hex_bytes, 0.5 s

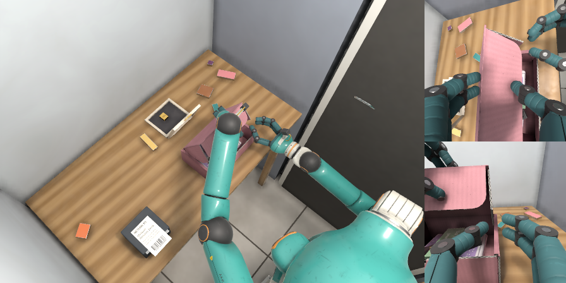R 191 1093 656, -75 6 66, 66 0 75, 19, tips 0 -18 145, 12 18 147, -12 18 147. L 86 1030 630, 7 83 55, 70 35 -62, 43, tips 0 31 145, 12 -28 146, -12 -30 146. Base. Camera 2023, 2 88 47, 100 -3 0

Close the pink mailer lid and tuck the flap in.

7F495459E800800800D918008008008008008008008008007AC99F8AAA9D810953C7980080C80480080A7F48007F3809800800800
